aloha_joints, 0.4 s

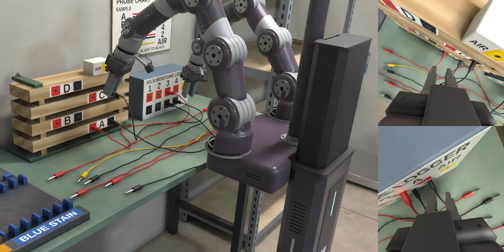R joints 8 35 2 103 -8 23 18, 536 -265 84, 29 -9 -95, -31 -95 0, 24. L joints -2 15 6 104 -14 35 31, 513 202 199, 35 12 -93, 33 -94 0, 24. Torso joints 602. Base. Camera -514 1204 651, 53 -76 -37, -80 -60 7
[-0.036, 0.264, 0.107, 1.809, -0.236, 0.614, 0.542, 0.25, 0.133, 0.603, 0.033, 1.804, -0.143, 0.401, 0.306, 0.25, 0.602, 0.000, 0.000, 0.000]

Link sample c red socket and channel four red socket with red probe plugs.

[0.073, 0.255, 0.149, 1.835, -0.366, 0.614, 0.857, 0.25, 0.127, 0.581, 0.046, 1.807, -0.276, 0.489, 0.721, 0.25, 0.602, 0.000, 0.000, 0.000]
